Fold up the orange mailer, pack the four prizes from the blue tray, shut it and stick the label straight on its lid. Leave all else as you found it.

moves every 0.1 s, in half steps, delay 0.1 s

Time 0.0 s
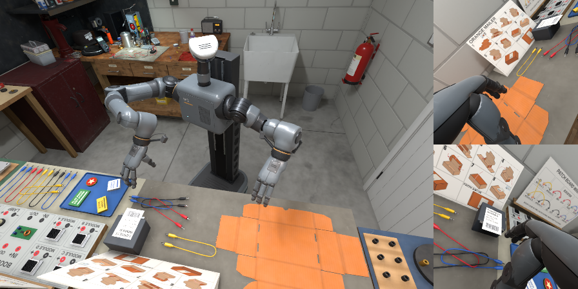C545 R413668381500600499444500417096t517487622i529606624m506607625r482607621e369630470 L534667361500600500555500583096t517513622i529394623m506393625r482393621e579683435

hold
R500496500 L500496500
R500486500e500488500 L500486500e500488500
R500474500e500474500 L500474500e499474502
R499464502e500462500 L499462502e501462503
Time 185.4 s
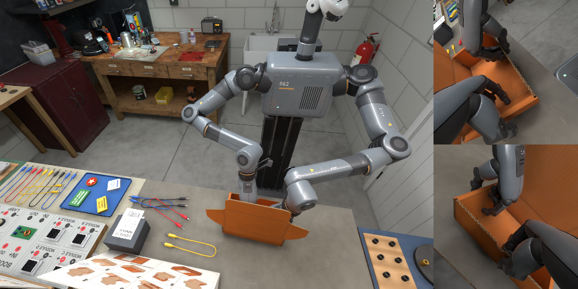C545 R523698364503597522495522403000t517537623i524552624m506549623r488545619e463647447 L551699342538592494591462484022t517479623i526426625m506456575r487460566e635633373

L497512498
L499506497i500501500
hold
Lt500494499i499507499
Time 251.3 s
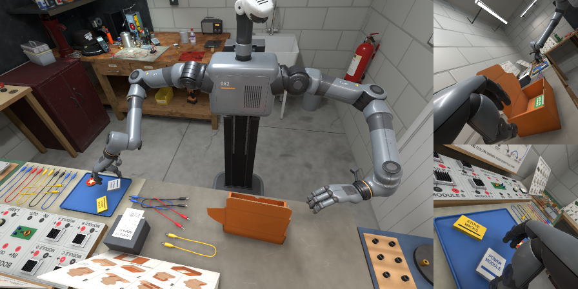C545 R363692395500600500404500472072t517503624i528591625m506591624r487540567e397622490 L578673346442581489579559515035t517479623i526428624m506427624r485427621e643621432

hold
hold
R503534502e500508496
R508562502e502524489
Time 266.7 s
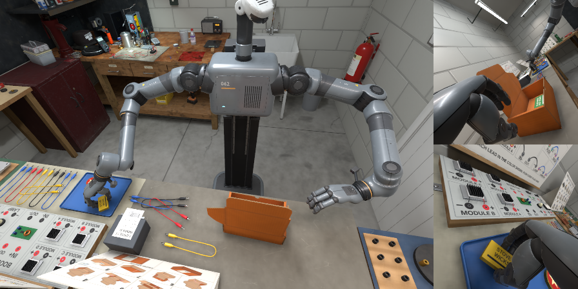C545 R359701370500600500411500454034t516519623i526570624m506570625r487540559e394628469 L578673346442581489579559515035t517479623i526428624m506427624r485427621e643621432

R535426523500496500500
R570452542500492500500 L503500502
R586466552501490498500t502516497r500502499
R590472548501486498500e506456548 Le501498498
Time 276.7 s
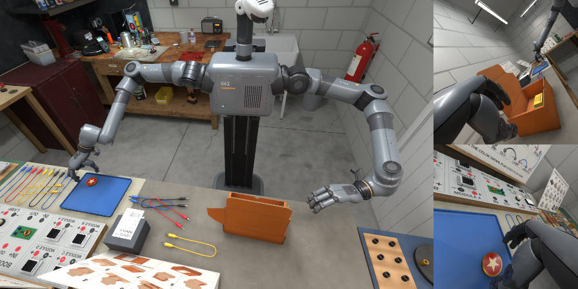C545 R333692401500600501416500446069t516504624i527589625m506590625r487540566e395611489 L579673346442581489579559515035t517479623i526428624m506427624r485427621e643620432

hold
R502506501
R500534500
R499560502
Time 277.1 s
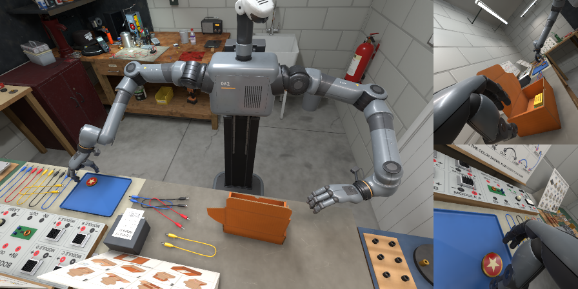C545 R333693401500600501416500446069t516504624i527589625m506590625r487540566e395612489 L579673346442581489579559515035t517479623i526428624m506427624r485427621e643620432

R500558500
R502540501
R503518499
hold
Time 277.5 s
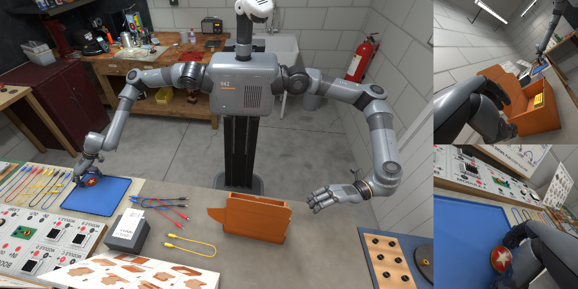C545 R333704401500600501416501446069t516504624i527589625m506589624r487540566e395620487 L578673346442581489580559515035t517479623i526428624m506427624r485427621e643620432

hold
Rt500503500i500497500m500497500
Rt500508500i499492500m500491500
Rt500512500i499488500m500488500
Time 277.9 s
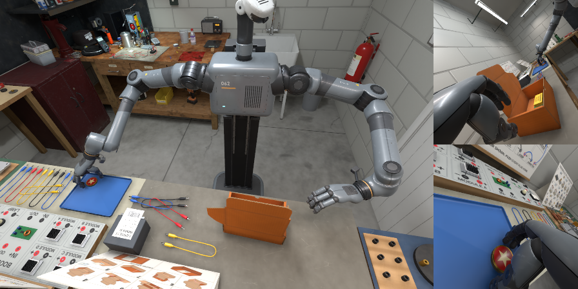C545 R333704401499600500416500446069t516504624i527589625m506590624r487540566e395621487 L579673346442581489579559515035t517479623i526428624m506427624r485427621e643620432

Rt500511500i499488500m500488500
Rt500510500i499488500m500488500
Rt501499500i500500499m500501500
R498506503t501505499i500499499m500499499r500500499
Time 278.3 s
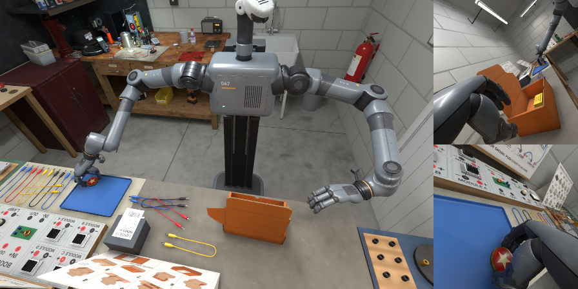C545 R333704401500600500416500446047t516514624i526578625m506577625r487540566e395621487 L579673346442581489579559515035t517479623i526428624m506427624r485427621e643620432

Rt501511498i500497499m500497498r500500497
Rt501515498i500494500m500494499
Rr500500497
Rt501515498i499491499m500491498r500500497
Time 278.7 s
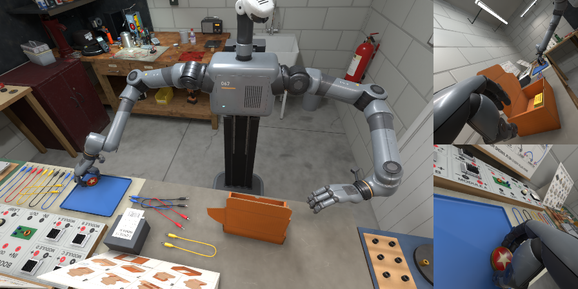C545 R333704401500600500416500446045t517516623i526578624m506578624r487540564e395621487 L579673346442581489579559515035t517479623i526428624m506427624r485427621e643620432

hold
Ri499491499m500491498r500500497
R500502504r500500497
R500492504
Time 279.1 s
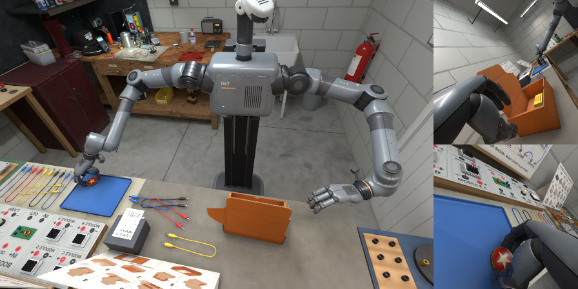C545 R333704401500600500416500446045t517516623i526577624m506577624r487540561e395621487 L579673346442581489579559515035t517479623i526428624m506427624r485427621e643620432

R498474503t500516498r500501498
R497438501
R505412499
R533424492500496500500r500501499
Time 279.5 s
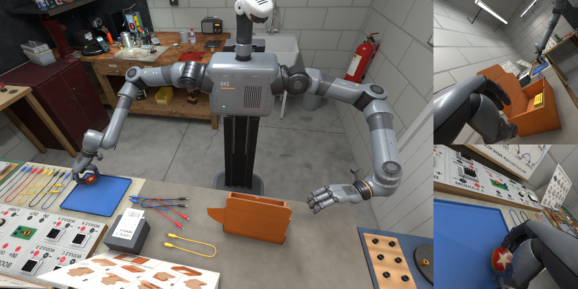C545 R333698401500600500416500446044t516516623i526577624m506577624r487541558e395615488 L578673346442581490580559515035t517479623i526428624m506427624r485427621e643620432

R559454487500492500500t502510498i499493499m500493499
R565470485500490500500t500493502i500502501m500503502r500500504e506486525
R540484492i500503501m500503502r500498509
Rm500504502
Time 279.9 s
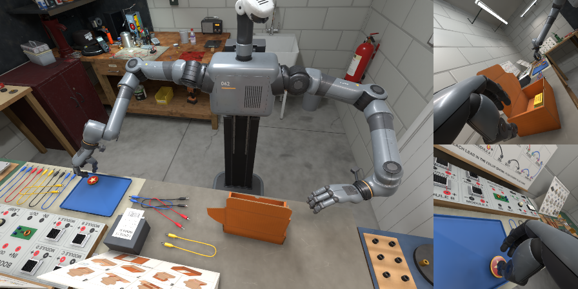C545 R343685399499600500419499442018t518532621i525567623m506567623r487542558e396608493 L579673346442581489579559515035t517479623i526428624m506427624r485427621e643621432

R500500500
Rr500500502
R497502501t500495500i500504500m500504500
R491510504500504500500
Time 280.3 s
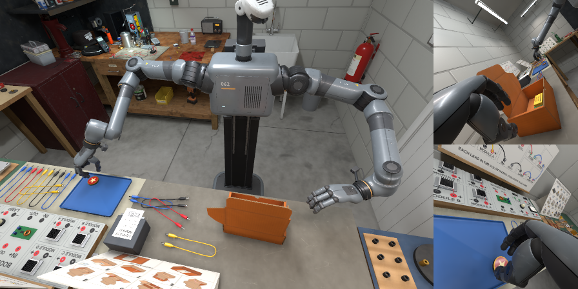C545 R344685399500600500419500441031t517523624i526571624m506571625r487540566e396608494 L578673346442581489579559515035t517479623i526428624m506427624r485427621e643621432

R484518507500506500500
R481520508500506500500t500495500i500505500m500505500
R480520506500506500500i500503500m500503500
R481520505500508500500t500493500i501507500m500506500
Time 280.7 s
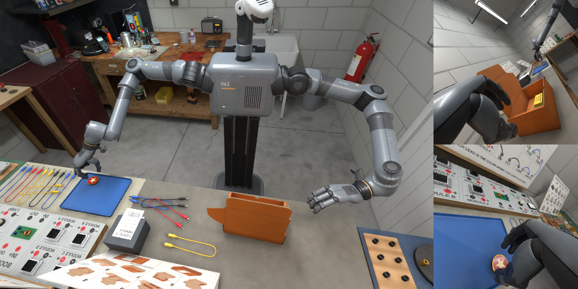C545 R342688400500600500417500444040t517518624i526575624m506576625r487540567e396609493 L579673346442581489579559515035t517479623i526428624m506427624r485427621e643621432

R481520508500508500500t500497500i500503500m500502500
R481520508500506500500t500493500i501507500m500507500
R481520508500506500500t500497500i500502500m500503500e500504493
R482520506500506500500t500492500i501507500m500508500
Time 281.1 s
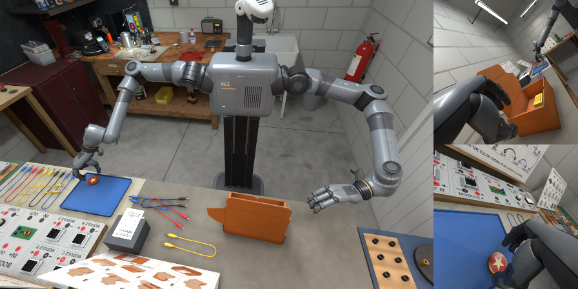C545 R337692401500600500414500449052t517513624i527581624m506581625r487540567e395611491 L579673346442581489579559515035t517479623i526428624m506427624r485427621e643621432

R485516505500506500500t500493500i501506500m500506500
R492508502
hold
hold
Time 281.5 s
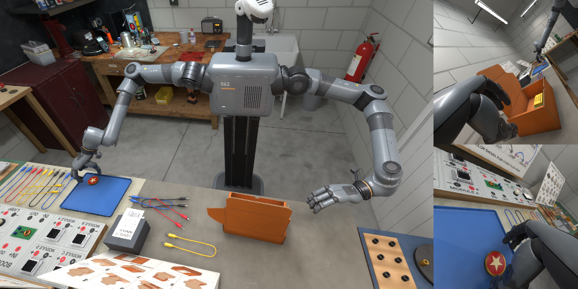C545 R334696402501600500412501452067t516505624i527589624m506589625r487540567e395613489 L578673346442581489579559515035t517479623i526428624m506427624r485427621e643621432

hold
hold
R499524502
R499546502
R500546500
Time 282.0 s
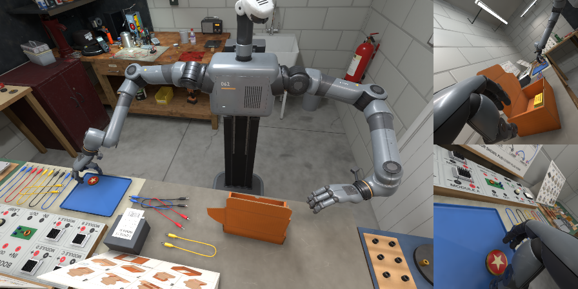C545 R334699402501600500412501452069t516504624i527589624m506589625r487540567e395614489 L579673346442581489579559515035t517479623i526428624m506427624r485427621e643621432

R501534498
R502518501
hold
R501510503t500505500i499493500m500494501
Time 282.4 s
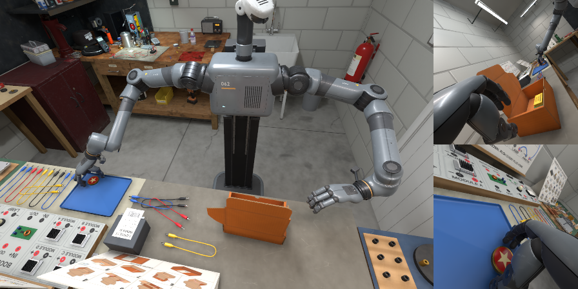C545 R334704402500600500412500452069t517504624i527589624m506589624r487540567e395620488 L579673346442581489579559515035t517479623i526428624m506427624r485427621e643621432

Rt500511500i499488500m500488500
Rt500512500i499487500
Rt500511500i499488500m500488500
Rt501511500i500495500
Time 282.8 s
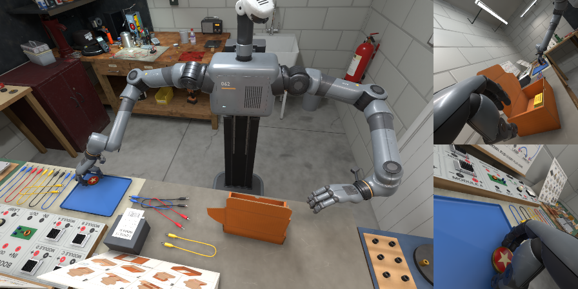C545 R334704402500600500412500452052t516510624i526579625m506579624r487540567e395620488 L579673346442581489579559515035t517479623i526428624m506427624r485427621e643621432

Rt501510500i500495500m500503500
Rt501501500i500498500m500499500
Rt501507499i500495499m500496499r500500498
Rt501513498i499492499m500492499r500500497
Rt501515498
Rt501517498i499491499m500492499r500500497
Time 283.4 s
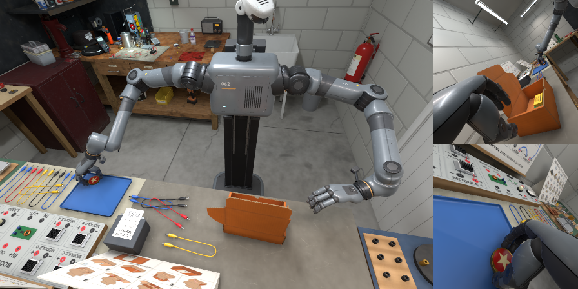C545 R334704402500600500412500452046t516513624i526576624m506577624r487540566e395620488 L579673346442581489579559515035t517479623i526428624m506427624r485427621e643621432

Ri499490499r500500497
Rm500491498r500500497
hold
Rm500492498r500500497
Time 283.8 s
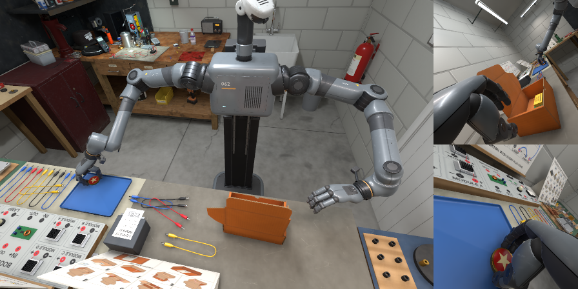C545 R334704402500600499412500452044t516514624i526575625m506575625r487540561e395620488 L579673346442581489579559515035t517479623i526428624m506427624r485427621e643621432

R501506503
R501500503
R501488503r500501498
R501472503
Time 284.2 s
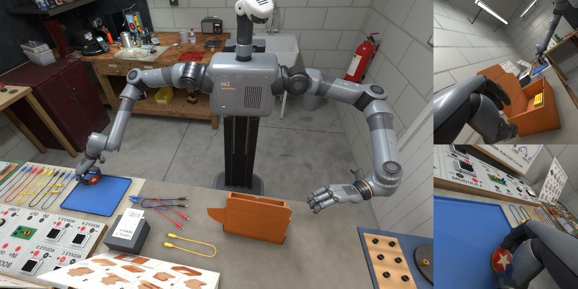C545 R334704402500600500412500452044t516514624i526575625m506575625r487540558e395620488 L579673346442581489579559515035t517479623i526428624m506427624r485427621e643621432

R499452502e497458505
R499438502r500502499e497448505
R503446499500500500500e500458507
R501472498e499480502
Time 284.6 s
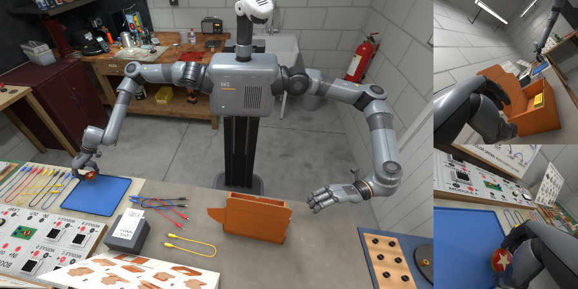C545 R334693402500600500412500452044t516514624i526574625m506575625r487542557e395612489 L579673346442581489579559515035t517479623i526428624m506427624r485427621e643621432

Re497494498
hold
hold
R514498497
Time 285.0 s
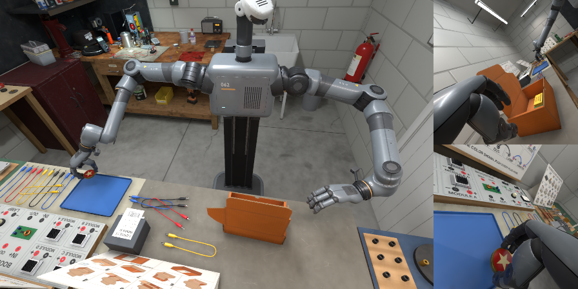C545 R334691402500600500412500452044t516514624i526574625m506575625r486543556e395609489 L578673346442581489579559515035t517479623i526428624m506427624r485427621e644621432

R530498493500498500500
R548498489500494500500
R561496483500492500500
R578496479500490500500e503498511
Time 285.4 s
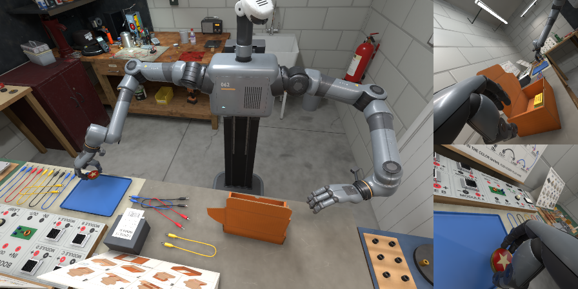C545 R342691400500600500414500450044t516514624i526574625m506575625r486543556e395610491 L578673346442581489579559515035t517479623i526428624m506427624r485427621e644621432

R590494475500486500500e504496512
R596494476500486500500e502498508
R597494475501486498500
R595494473501486498500
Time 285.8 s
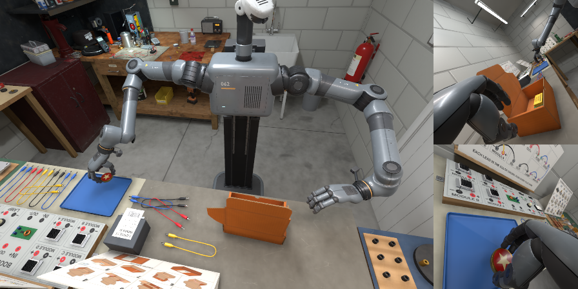C545 R361690395500600500419500442044t516514624i526574625m506575625r486543556e396610494 L578673346442581489579559515035t517479623i526428624m506427624r485427621e643621432

R595494473500486500500e498496492
R595496473498486499500e495494485
R595494473499486497500
R595494473501486498500
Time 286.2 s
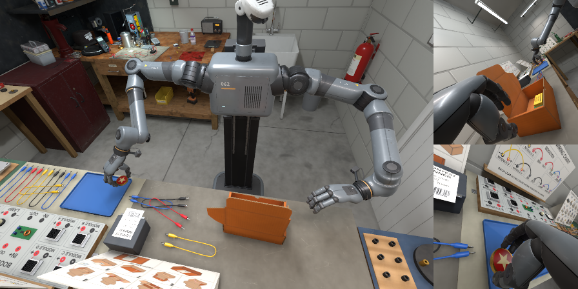C545 R382689389500600500425500434044t516514624i526574625m506575625r486543556e396609492 L578673346442581489579559515035t517479623i526428624m506427624r485427621e643621432

R595494473501486498500e489488463
R594494475501486498500e489482456
R594494475500486500500
R595494473500486500500
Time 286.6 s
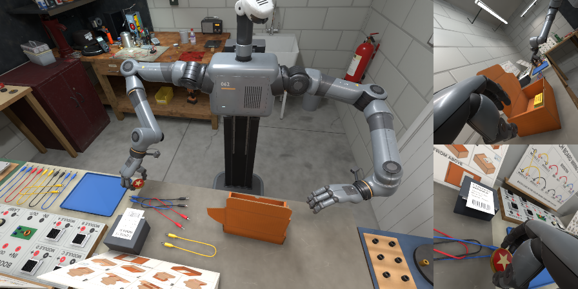C545 R403688383500600500433500426044t516514624i526574625m506575625r486543556e394607484 L579673346442581489579559515035t517479623i526428624m506427624r485427621e643621432

R595494473498486499500
R595494473499486497500
R595494473501484498500
R595494473501484498500
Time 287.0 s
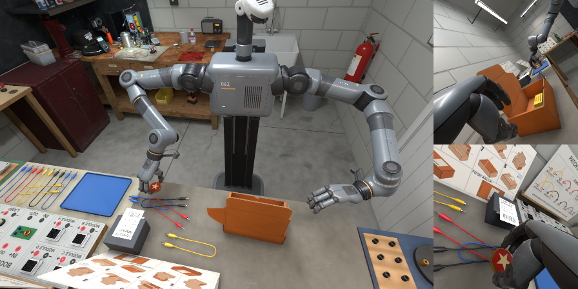C545 R424687378500600500441500420044t516514624i526574625m506575625r486543556e392615475 L578673346442581489580559515035t517479623i526428624m506427624r485427621e643621432

R595494473498486499500
R598494473498486499500t502517497
R597494475500486500500e525564431
R595494473501486498500
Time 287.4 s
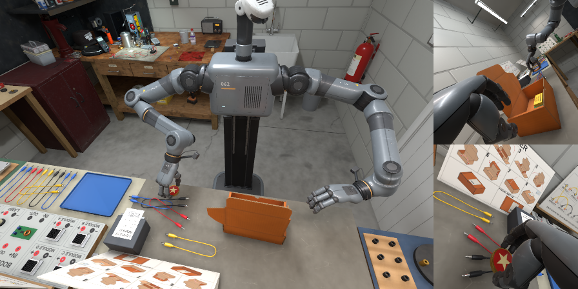C545 R445685372500600500450500414044t516514624i526574625m506575625r486543556e396633464 L578673346442581489580559515035t517479623i526428624m506427624r485427621e643620432

R595494473499486497500
R594494475498486499500
R594492475500486500500
R593488477500484500500e549530427
